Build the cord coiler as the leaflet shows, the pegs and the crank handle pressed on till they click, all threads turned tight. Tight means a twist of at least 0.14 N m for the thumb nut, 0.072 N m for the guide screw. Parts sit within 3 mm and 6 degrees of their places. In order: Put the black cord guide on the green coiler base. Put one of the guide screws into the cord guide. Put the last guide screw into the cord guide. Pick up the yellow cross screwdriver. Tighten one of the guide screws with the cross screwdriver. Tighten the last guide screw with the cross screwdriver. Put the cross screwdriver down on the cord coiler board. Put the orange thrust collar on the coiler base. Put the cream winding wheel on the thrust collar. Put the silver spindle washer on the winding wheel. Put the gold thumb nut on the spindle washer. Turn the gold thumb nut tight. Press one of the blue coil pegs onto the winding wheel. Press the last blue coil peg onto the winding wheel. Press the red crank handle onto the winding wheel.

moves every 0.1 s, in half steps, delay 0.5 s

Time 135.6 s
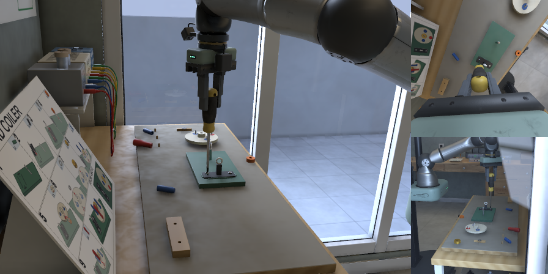C519 R504557468500600500571500570031e551506391

R499500497500394500500e514468507
R501500498500394500500
R500500500500394500500e514470509
R500498500500392500500
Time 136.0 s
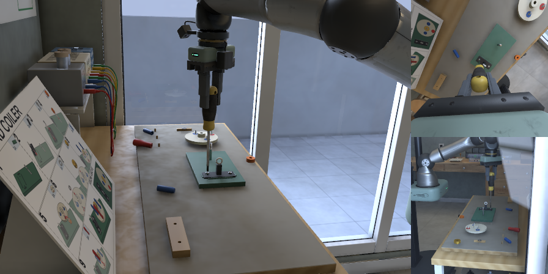C519 R504556468500600500547500588031e552503391

R499498497500392500500e517468512
R501498498500394500500
R500500500500394500500e518470515
R502500501500394500500
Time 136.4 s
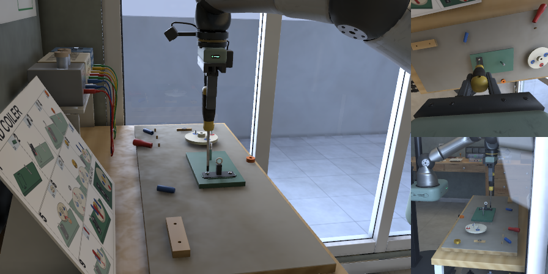C519 R504556468500600500467500594031e555496393

R503498499500394500500
R503498499500394500500e519470519
R501498498500394500500
R500500500500392500500
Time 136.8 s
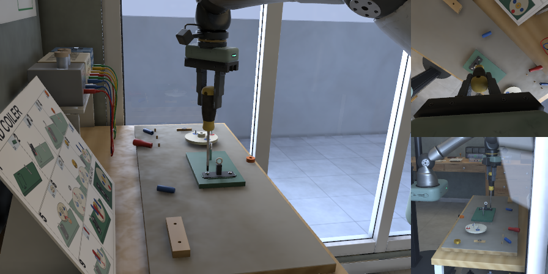C519 R504556468500600500408500539031e559489396

R502498501500392500500e517472525
R502500501500394500500
R502500501500394500500
R501498503500394500500e518480526
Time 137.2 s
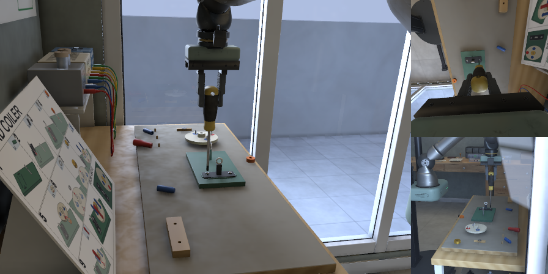C519 R504556467500600500409500459031e564481401

R500498500500394500500
R500500500500394500500
R501498503500394500500e516482527
R499498502500394500500
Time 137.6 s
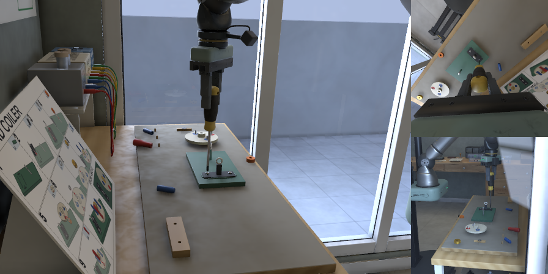C519 R505556467500600500469500405031e568475407

R498500499500392500500
R499500502499392502500e515488524
R499500502499394502500
R499498502500394500500
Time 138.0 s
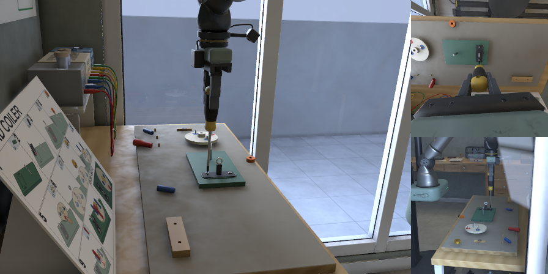C519 R505556468500600500549500413031e572471413

R499498502502394501500
R498500499500394500500e510492520
R500500500500402500500
R500504500500440500500
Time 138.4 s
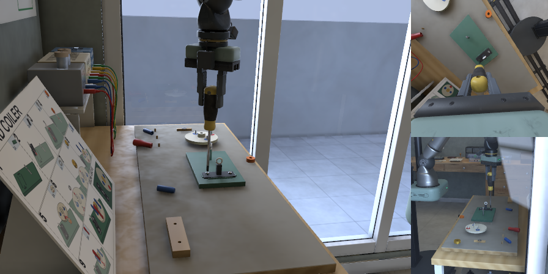C519 R505556468500600500598500478031e575468420

R500506500500480500500
R498506499
R500506500
R502504501500500500500
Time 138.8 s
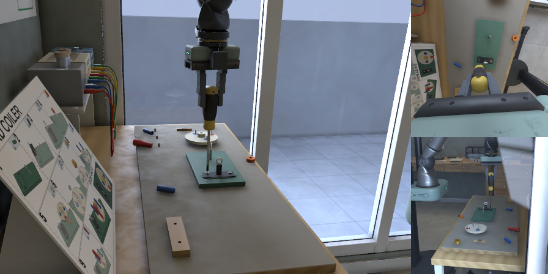C519 R504556468500600500583500556031e577466425

R500502500
hold
hold
R502502501500546500500
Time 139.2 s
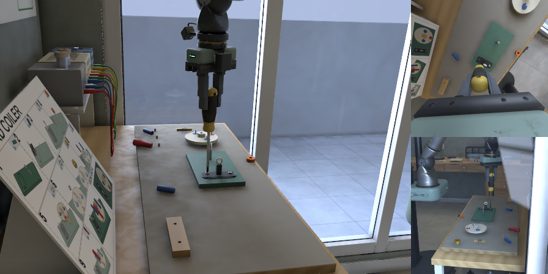C519 R504557468500600500572500570031e577466426

R502502501500594500500
R501502498500608500500e485510471
R501502498500608500500
R501502498500608500500
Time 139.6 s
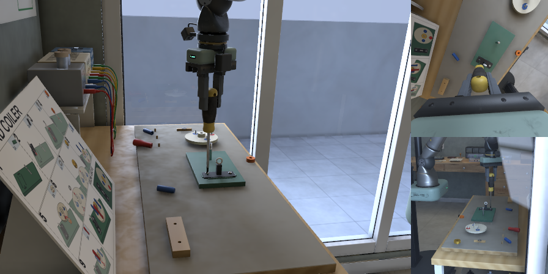C519 R504557468500600500571500570031e577466426

R500502500500608500500e485514471
R501502498500608500500
R499502497500606500500
R499502497500606500500e482518468
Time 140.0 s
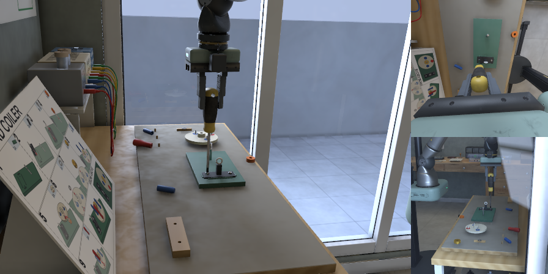C519 R505557468500600500599500510031e575468420

R499502497500608500500
R499502497500608500500
R498502499500608500500e479524469
R498502499500608500500
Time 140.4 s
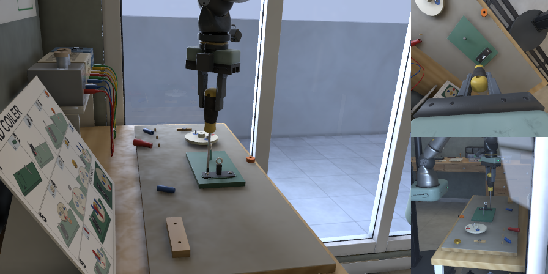C519 R505557468500600500574500433031e572471415

R498502499501608498500
R498502499500608500500e478530471
R498502499500608500500
R498502499503606499500
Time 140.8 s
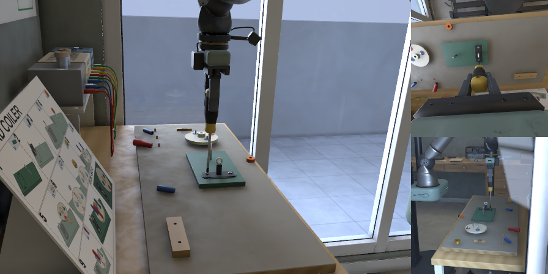C519 R505557468500600500500500400031e568475408

R497502501500606500500e477534475
R499502502500608500500
R499502502501608498500
R499502502501608498500e480536480
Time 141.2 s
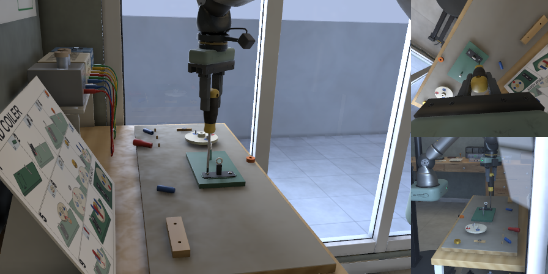C519 R504557467500600499426499433031e564481402

R500502500501608498500
R500502500503608499500e481538481
R502502501501608498500
R501502503500606500500e483536489
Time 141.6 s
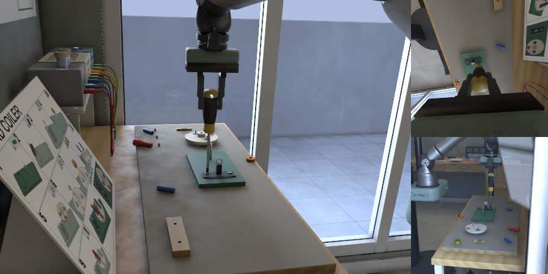C519 R504557468500600499401500510031e559488397

R501502503500606500500
R500502500501608498500
R500502500501608498500e484534492
R502502501500608500500
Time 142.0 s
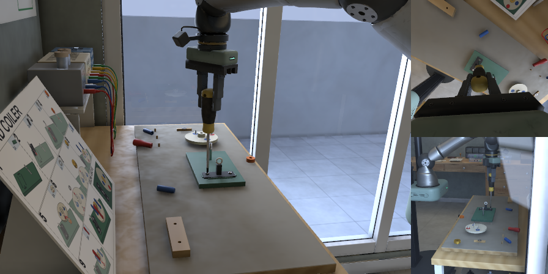C519 R504558468500600500441500581031e555496393

R502502501500600500500e487530495
R500502500500560500500
R500502500501520498500
R500502500
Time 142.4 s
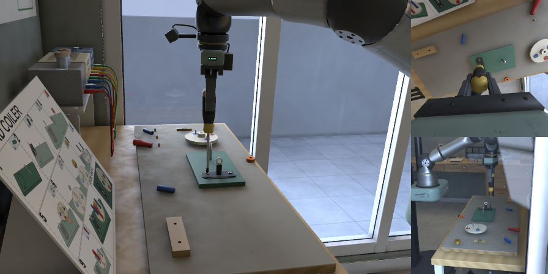C519 R504558468500600500521500598031e552503391

hold
R500502500500498500500
R500496500500494500500
R500490500500482500500
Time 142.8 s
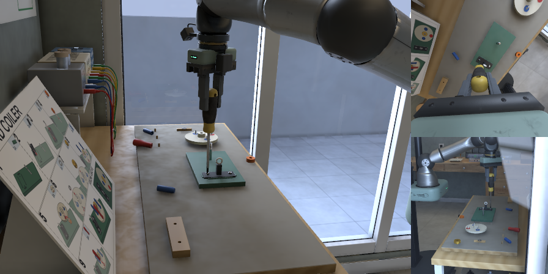C519 R504558468500600500571500570031e550507391

R500492500500446500500
R498496499500410500500e509476505
R498498499500396500500
R498500499500394500500e512472508
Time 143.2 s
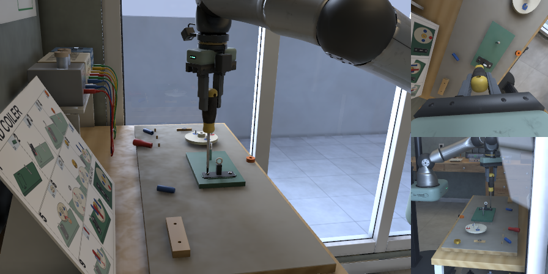C519 R504557468500600500570500571031e551506391

R501500498500394500500
R501498498500394500500e516468510
R501498498500394500500
R500500500500394500500e515468512
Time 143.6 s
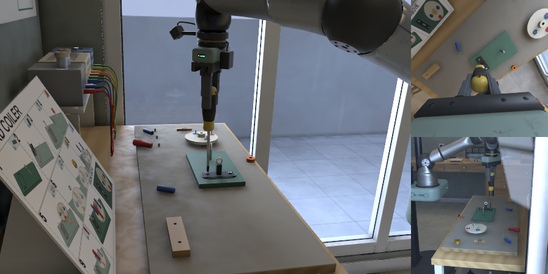C519 R504556468500600500518500598031e553501392

R500498500500394500500
R501498498500394500500e517468517
R503500499500392500500
R503500499500392500500e519470519
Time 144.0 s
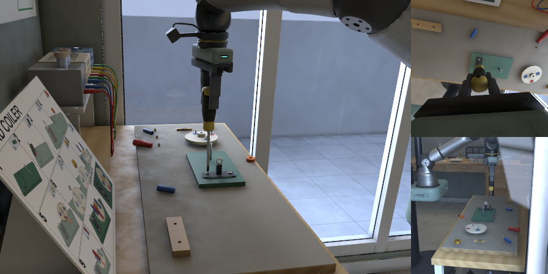C519 R504556468500600500440500580031e556494394

R502498501500394500500
R500498500500394500500
R502498501500394500500e517470523
R503500499500394500500
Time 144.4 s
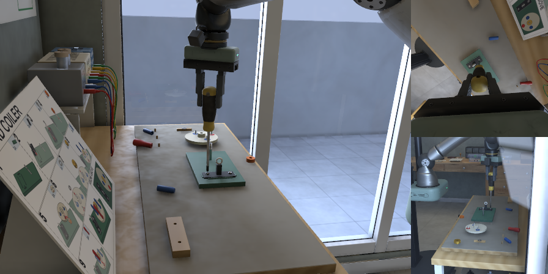C519 R504557467500600500400500509031e560487397

R501500498500392500500
R501498503500392500500e518478526
R501498503500394500500
R500500500500394500500
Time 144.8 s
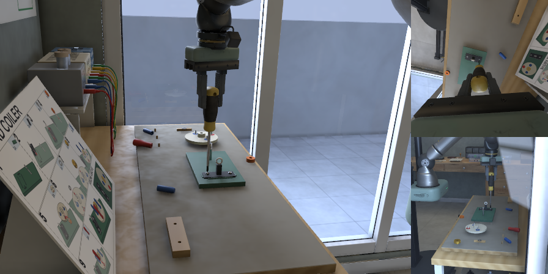C519 R504556468500600500426500433031e565480402

R501498503500394500500
R500500500500394500500e515484524
R500500500500394500500
R500500500500394500500
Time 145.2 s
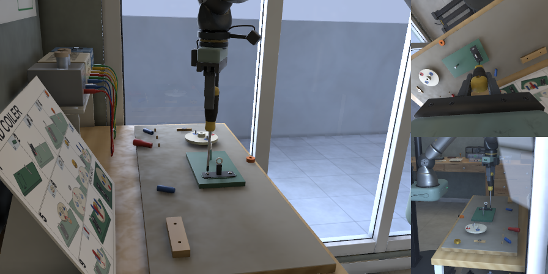C519 R505556468500600500500500400031e569474408

R499498504499394502500e514488526
R499498502499392502500
R498500499502394501500
R499500502502394501500
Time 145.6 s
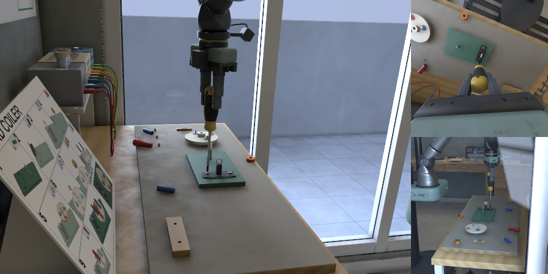C519 R505557468501600500573499432031e572470415

R497500501500394500500e509494522
R500498500500402500500
R501502498500440500500
R500506500500480500500
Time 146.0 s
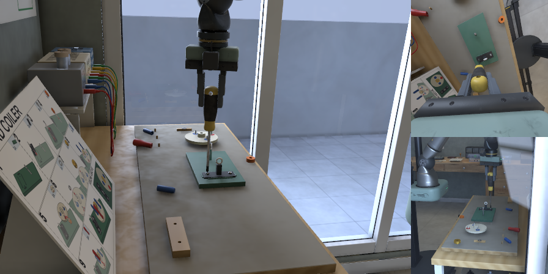C519 R504556468500600500600500508031e576468421

R497508501
R500506500
R500502500500500500500
R500502500
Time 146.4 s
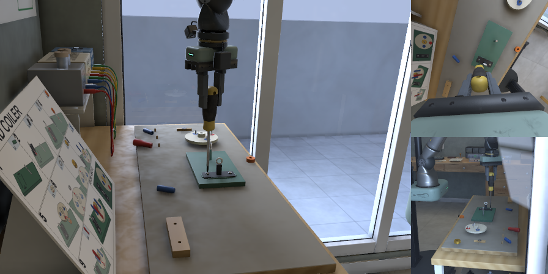C519 R504557468500600500573500569031e578466425

hold
hold
R502502501500546500500
R502502501500594500500
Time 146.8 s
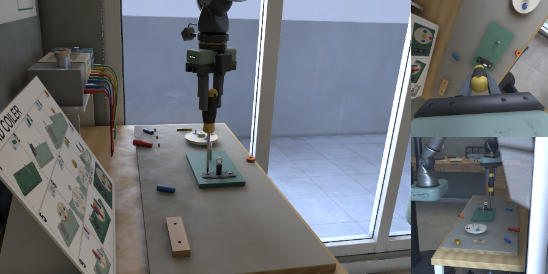C519 R504558468500600500572500570031e577467425

R501502498500608500500e485510471
R501502498500606500500
R501502498500608500500
R501502498500608500500e483512471
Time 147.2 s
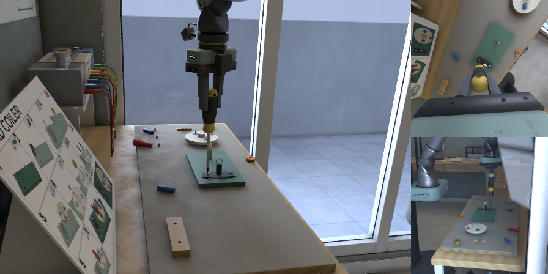C519 R504558468500600500581500559031e577467425

R501502498500608500500
R499502497500608500500
R500502500500608500500e481520470
R499502497500606500500
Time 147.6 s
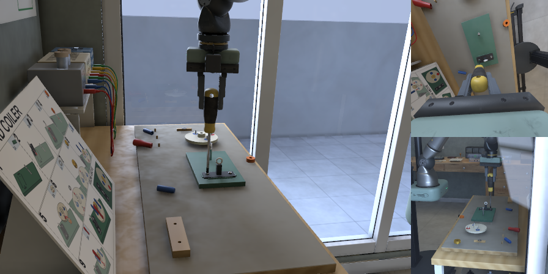C519 R505558468500600500598500479031e574469419

R499502497502606501500
R498502499500608500500e480524467
R498502499500608500500
R498502499501608498500
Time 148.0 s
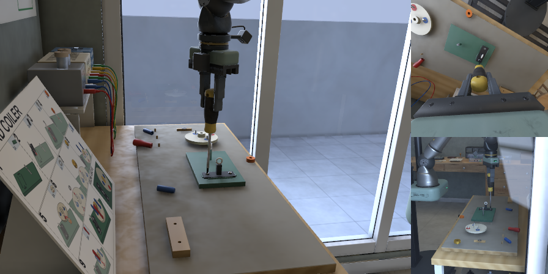C519 R505558468500600499550500413031e571472412

R498502499500608500500e478530471
R498502499500608500500
R498502499503608499500
R497502501500608500500e479534475
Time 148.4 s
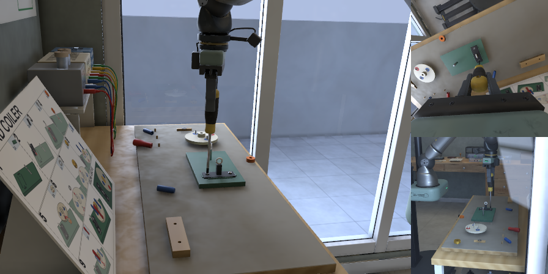C519 R505558467500600499469499405031e567477406

R499502502500608500500
R497502501501608498500
R499502502501606498500e480536480
R499502502501606498500
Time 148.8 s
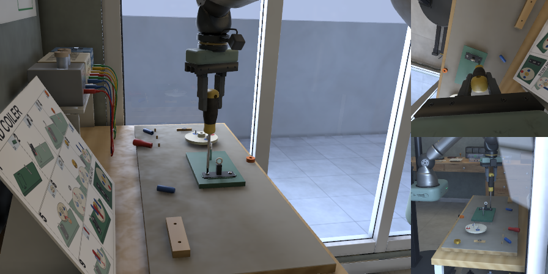C519 R504558467500600500409500459031e563483400

R500502500503608499500e481538481
R501502503500608500500
R501502503500608500500e483534488
R501502503501608498500
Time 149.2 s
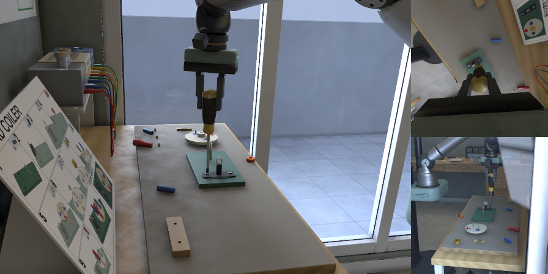C519 R504558468500600499408500540031e558490396

R500502500501608498500e484536490
R502502501501608498500
R502502501501606498500e486532493
R502502501500600500500
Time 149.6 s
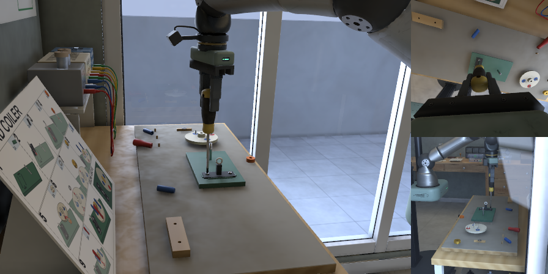C519 R504558468499600499469500595031e554498393

R500502500500562500500
R500502500
R500502500500502500500
hold
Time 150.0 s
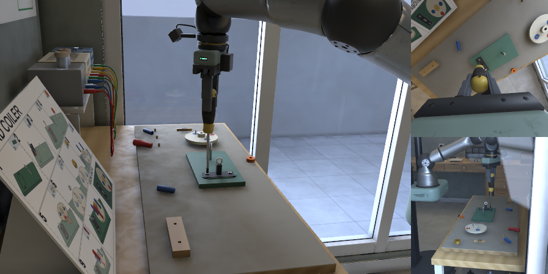C519 R504558468500600500550500587031e551505391

hold
R500496500500494500500
R500490500500482500500
R500492500500446500500e505488504
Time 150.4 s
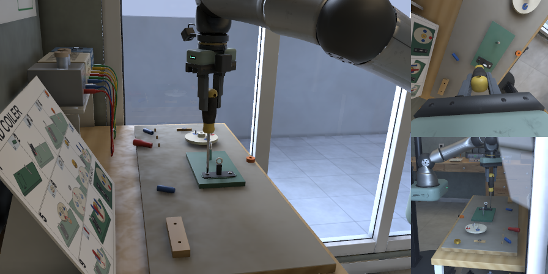C519 R504558468500600500571500570031e550506391

R498496499500410500500e509480505
R498498499500396500500
R500498500500394500500e513470507
R501500498500394500500
R499500497500394500500
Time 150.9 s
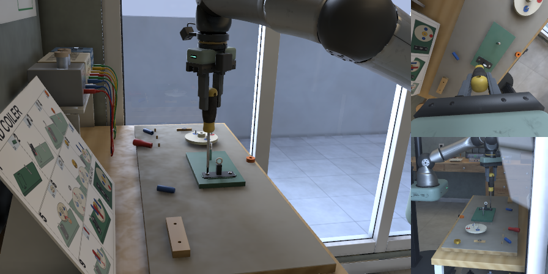C519 R504557468500600500562500578031e551505391

R499498497500394500500e516470510
R501500498500392500500
R501500498500392500500e517470512
R502498501500394500500
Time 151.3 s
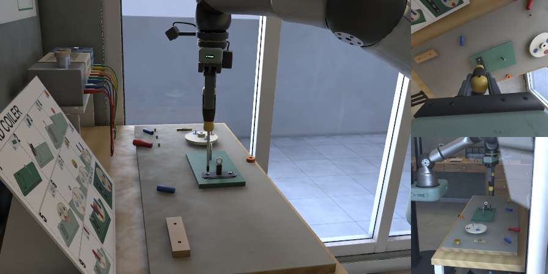C519 R504556468500600500487500599031e554498393

R501500498500394500500
R503498499500394500500e517468517
R502498501500394500500
R500500500500392500500
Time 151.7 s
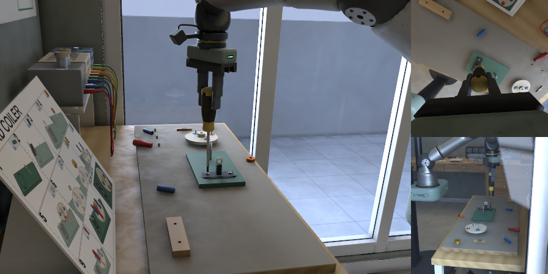C519 R504557468500600500418500557031e558491395

R502498501500392500500e520472522
R503498499500394500500
R503500499500394500500
R501498503500394500500e518476526
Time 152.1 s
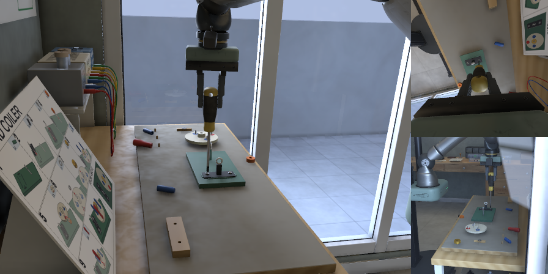C519 R504556467500600500402500479031e562483399

R499500502500394500500
R500500500500394500500
R501498503500394500500e518480526
R502498501500394500500
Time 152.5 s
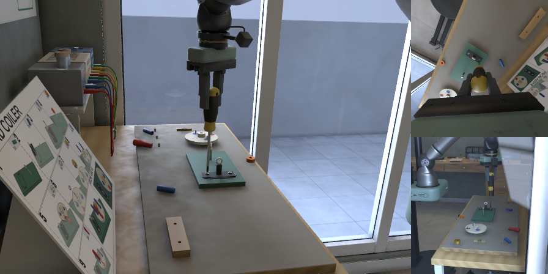C519 R504557467500600500450500413031e567477405

R500500500500392500500
R501498503500394500500e514486526
R497500501499394502500
R497500501499394502500
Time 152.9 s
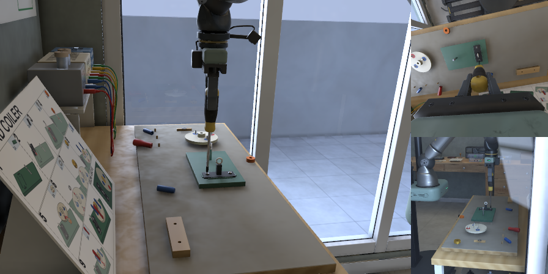C519 R505556468500600500530500405031e571472412

R499498502500394500500e511492523
R499500502502392501500
R498500499500392500500
R500498500500402500500
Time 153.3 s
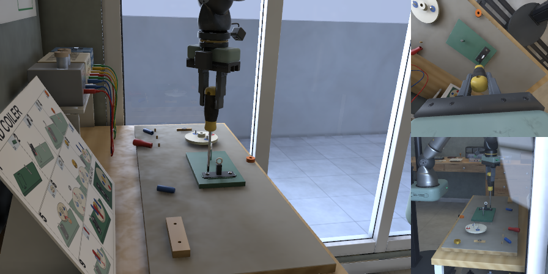C519 R505556468500600500591500458031e574469418

R498504499500440500500
R500506500
R500506500
R500506500500500500500
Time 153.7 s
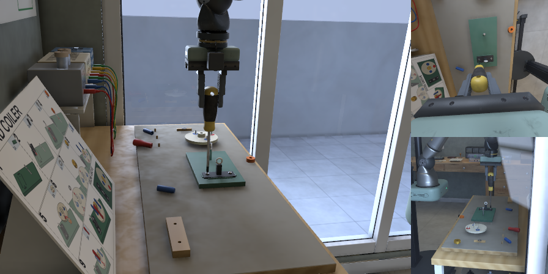C519 R504557468500600500592500539031e577467424

hold
hold
hold
R502502501500546500500e492504482
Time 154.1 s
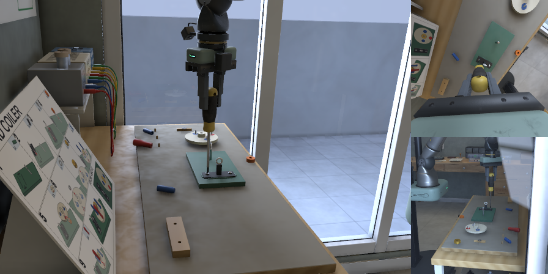C519 R504557468500600500572500570031e577467426

R502502501500594500500
R501502498501608498500
R501502498500608500500
R501502498500608500500e487512470
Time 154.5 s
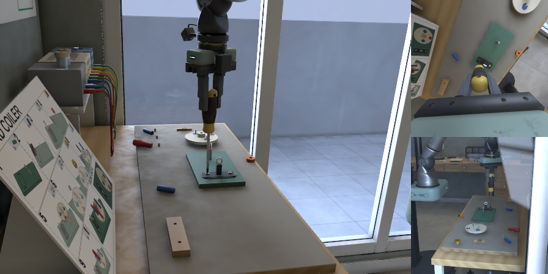C519 R504558468500600500572500570031e577467426

R501502498500608500500
R501502498500608500500
R501502498500608500500e484516469
R499502497500608500500
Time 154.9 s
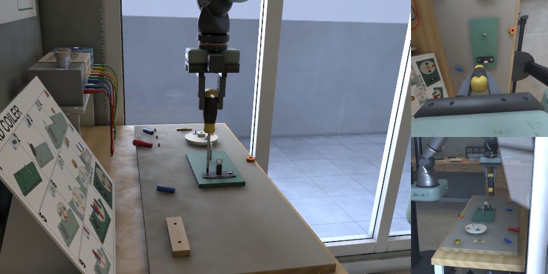C519 R505558468500600500600500500031e575468421

R499502497501608498500
R498502499500608500500e479522469
R498502499500608500500
R499502497502608501500
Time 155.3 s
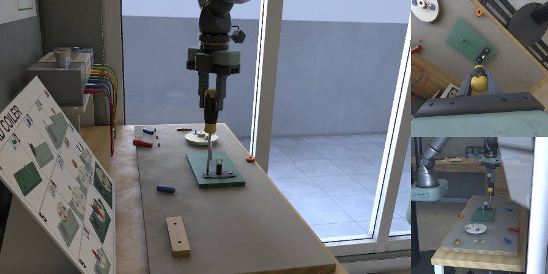C519 R505558468500600499567500426031e572471414

R498502499502606501500e480528467
R498502499500606500500
R498502499501608498500
R497502501500608500500e478534473
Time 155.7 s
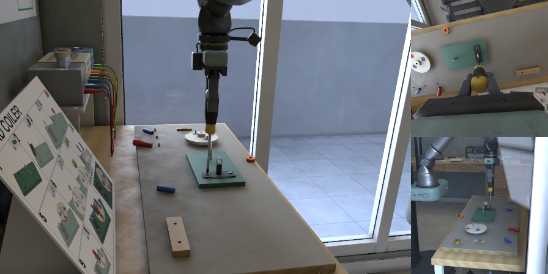C519 R505558468500600499489499401031e568476407

R497502501500608500500
R498502499503608499500
R499502502503608499500e480536478
R499502502500608500500
